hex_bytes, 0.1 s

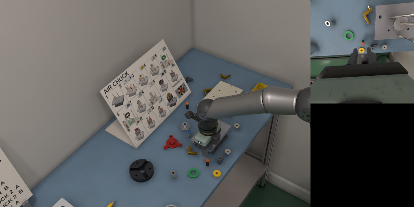R 97 1145 896, 0 100 0, 61 0 79, 29. Base. Camera 1256, -6 70 71, 100 9 0

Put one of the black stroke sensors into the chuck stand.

80680183B800800800BDA800800800
